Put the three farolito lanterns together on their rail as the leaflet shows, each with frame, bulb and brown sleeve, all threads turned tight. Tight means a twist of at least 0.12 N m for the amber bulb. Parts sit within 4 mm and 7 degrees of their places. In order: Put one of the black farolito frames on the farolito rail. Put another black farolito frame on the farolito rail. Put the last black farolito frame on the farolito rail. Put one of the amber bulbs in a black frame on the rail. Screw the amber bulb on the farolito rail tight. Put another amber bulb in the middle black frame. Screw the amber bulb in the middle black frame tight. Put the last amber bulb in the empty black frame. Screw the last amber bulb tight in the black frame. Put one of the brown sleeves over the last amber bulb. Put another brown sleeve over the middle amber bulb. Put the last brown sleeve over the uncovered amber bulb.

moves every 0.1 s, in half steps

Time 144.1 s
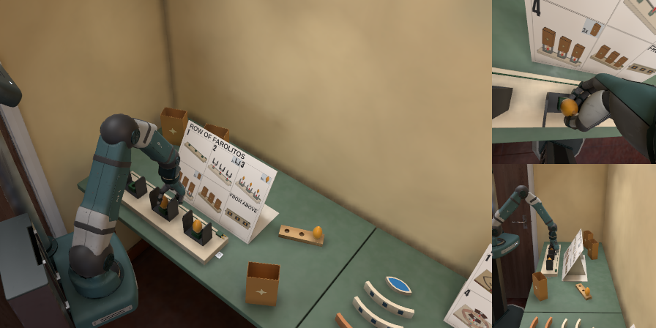C544 R431837540443580483577560523030t511528623i525574625m506571624e421708489

Rt502503500i499498500m500499500
Rt500499500i500501500m500502500
Rt500497500i500503500m500504500
Rt501497500i500503500
R499500502
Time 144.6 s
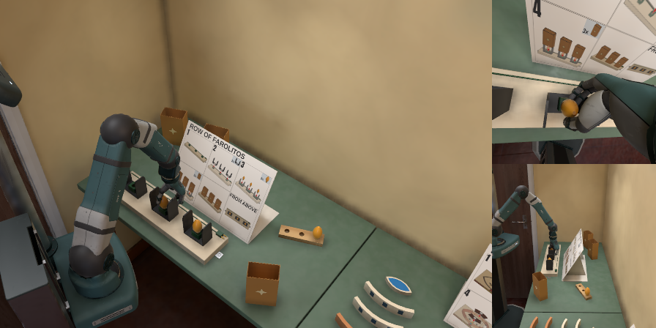C544 R431837541443580483576560524037t510524624i525577625m506575624e421708489

Ri500499500m500499500
Rt501497500i500498500m500499500
R500500500500492500500t502496501m500500501
R498500506500456500500t503496501i499499500
R496500512500416500500
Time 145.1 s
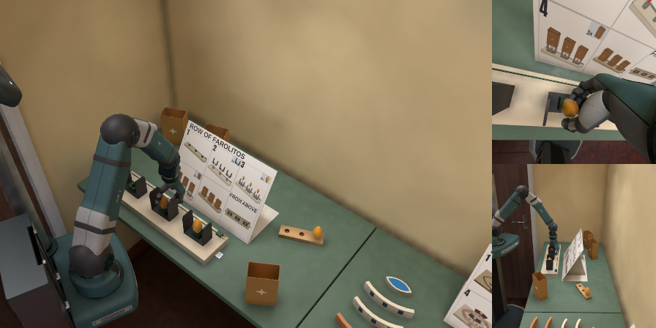C544 R431837541445580476573560533040t512520624i525576626m506575625e421708490

R493502515500392500500
R491500511500388500500
R491500505500386500500t501499500
R490500503500394500500t501506500i500494500m500494500
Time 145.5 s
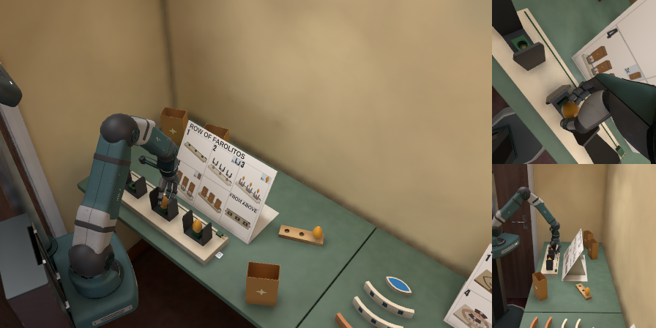C544 R430837542479580444528560575041t514520624i524576626m506575625e419711493

R493500499500432500500t501512500i500488500m500488500
R498500499500474500500i500488500m500488500
Rt501507498i499498499m500497498
R500500497t501519494i498494497m500493495
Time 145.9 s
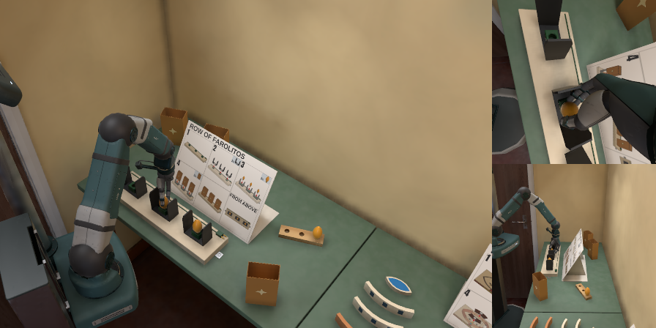C544 R430837542497580440504560580033t516523625i524570626m507571627e418711494

Rt502530488i498488495m499487493
R501500498500508500500i498486496
R506498499500546500500t502530489i498484496m499483494
R510498497499588502500
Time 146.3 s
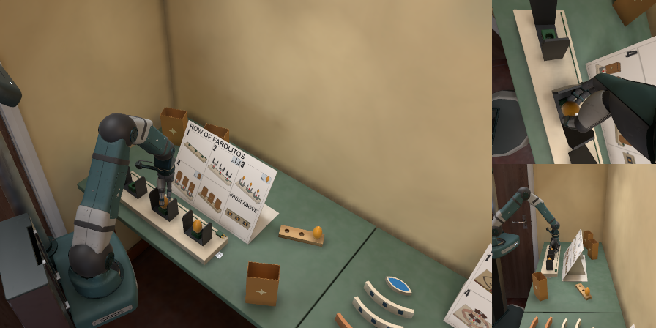C544 R430838542494580441508560580031t514525624i524571625m506572625e419711494

R511498496499610502500
R512498492499616502500t507530490
R512498489499616502500
R510498487499610502500t513529490
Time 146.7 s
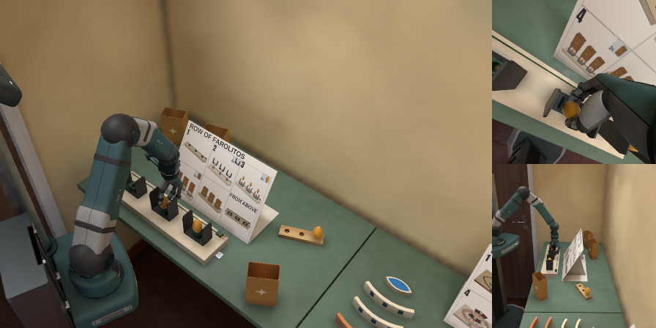C544 R431838542450580467566560545029t506526623i525569625m506571625e421709491

R505498491499570502500
R500498497499528502500t517528491i496484496
hold
Rt519527491i496483495m500486495
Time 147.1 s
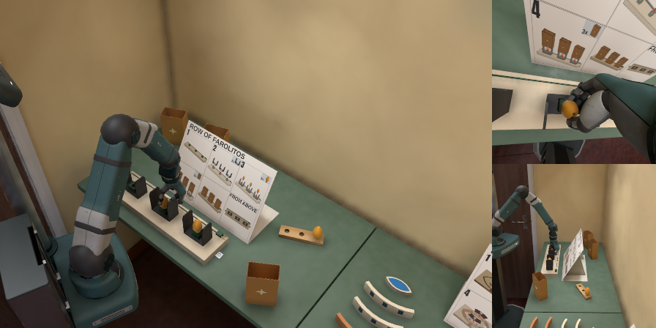C544 R431837541442580483577560523027t505528623i525571625m505569625e421708489

R498500503t514521494i497487496m500489496
Rt505507499i499495499m500496499
Rt500499500i500501500m500501500
Rt500497500i500503500m500503500
Rt501495500i500505500m500505500
Rt507491501i499506500m501507500
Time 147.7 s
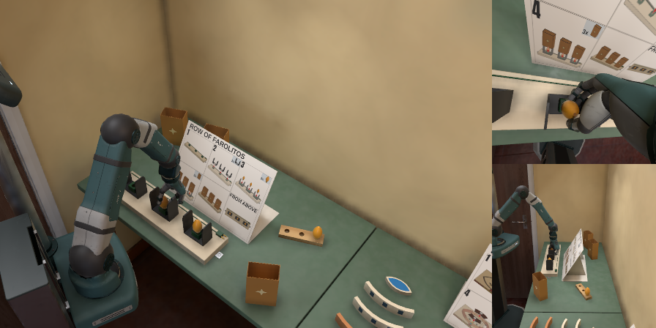C544 R431837541442580483577560522034t504525623i525574625m505573625e421708489

R500500500500500500500t509492501i499503500m501507500
Rt508496501i499499500m501502500
R501500498500492500500m500498500
R499500504500454500500t502500501
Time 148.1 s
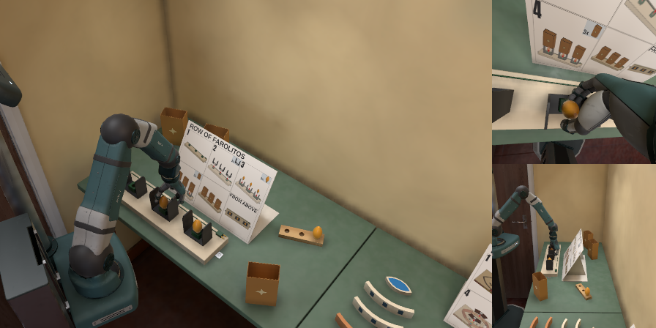C544 R431837541442580483577560523044t513518624i524576625m506578625e421708490

R495500509500412500500
R493500509500390500500
R489500507500386500500t501501500
R489500504500386500500
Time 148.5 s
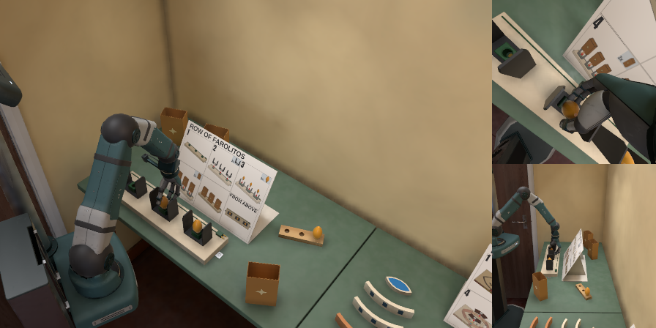C544 R431837542463580453549560563043t514518624i524575625m506576625e420711493

R490500503500394500500t501506500i500494500m500495500
R493500502500432500500t500512500i500488500m500489500
R499500502500474500500t500512500i500488500m500489500
Rt500504499i499498499m500499499
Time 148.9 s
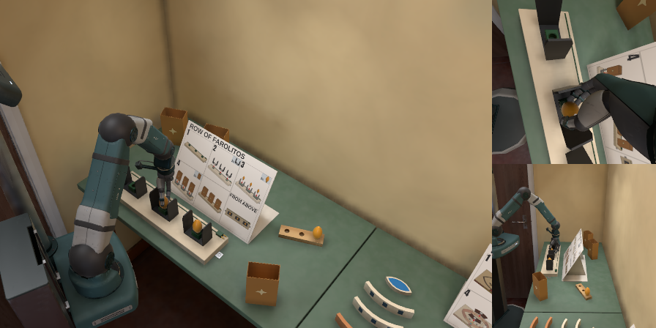C544 R430838542497580440504560580033t515523625i525570626m506571626e418712494

Rt501516495i498494497m500495497
Rt502528490i497488495m500490495
R501498498500508500500t502529490i498485496m500487495
R506498499500546500500t502530490i498483496m500485495
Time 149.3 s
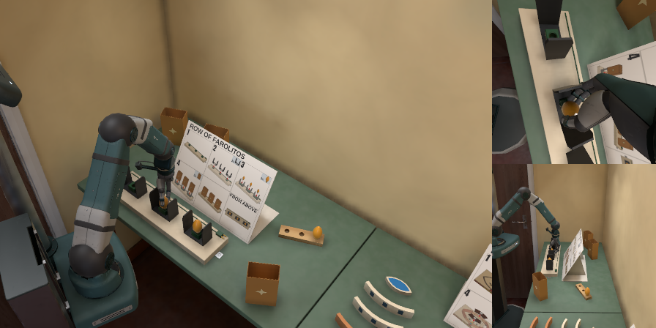C544 R430838542496580440505560580031t515525624i524571625m506572625e418712494

R510498497500588500500t503529490
R512498494500610500500
R512498492499616502500t509529490m499484495
R512498489499616502500
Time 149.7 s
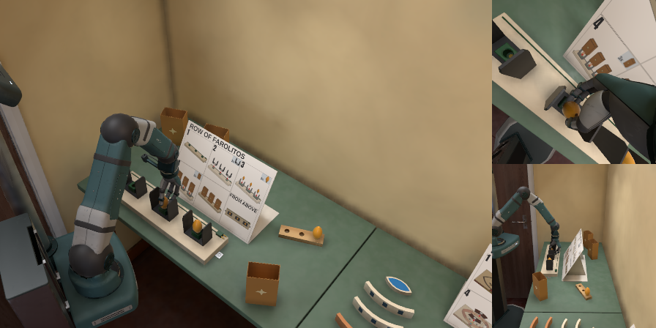C544 R430838542458580457556560558029t505527623i526569625m507572625e420710492

R509498489499608502500t517528490m499483494
R503498493499570502500t519527491i495484495
R498500499t521526491i495482494
R495500503
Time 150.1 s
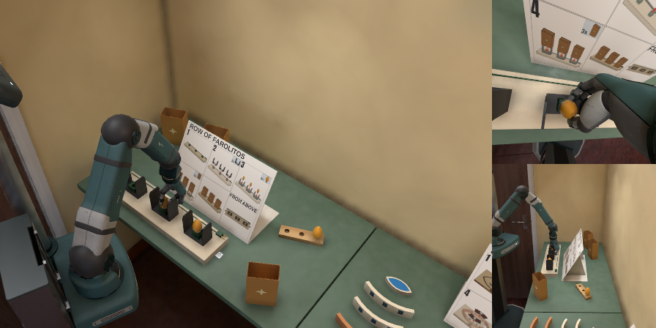C544 R432837541442580483577560523024t504530622i526570626m506568624e421708489

Rt522525491m499488495
Rt514520494i496486496m499491497
R493498505t506506499i499495499m500497499
Rt500498500i500501500m501501500
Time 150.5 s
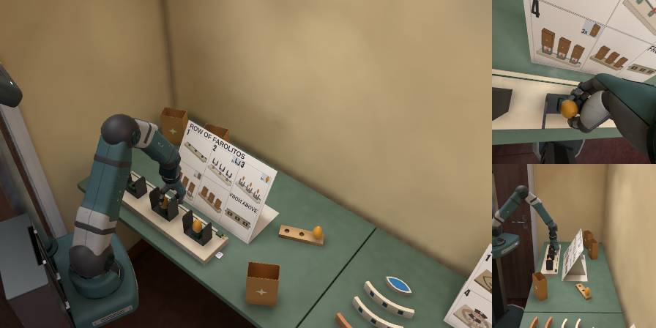C544 R431837541442580483577560523025t503530622i526571626m506569624e421708489

Rt501496500i500502500m501503500
Rt501494501i500504500m501504500
R498500503500500500500t507490502i499505500m500507501
Rt510491502i498504499m500507500
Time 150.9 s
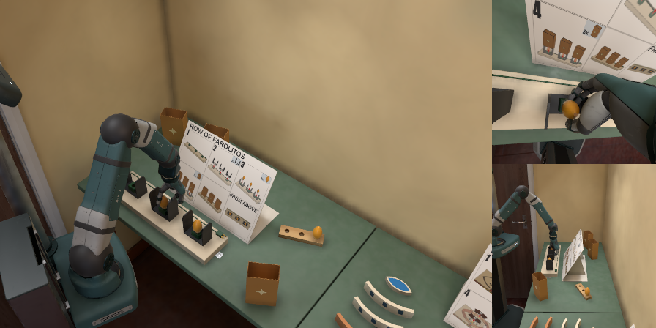C544 R431837541442580483577560523040t507522623i525576626m506576625e421708489

R501498498t509494502i498500500m500505501
R501486498t505498501m500499500
R500470500t503500500m500497500
R500446500i500499500
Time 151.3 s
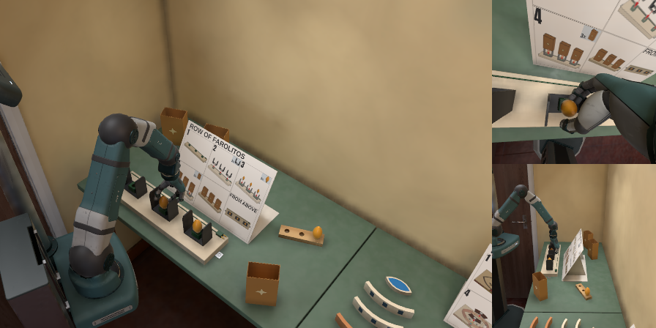C544 R431834541442580483577560523044t514518624i524577626m506577625e420706488

R501426498m500498500
R511402493500502500500
R525392484503502500500t500496500i500503499m500503500
R554406471507502498500
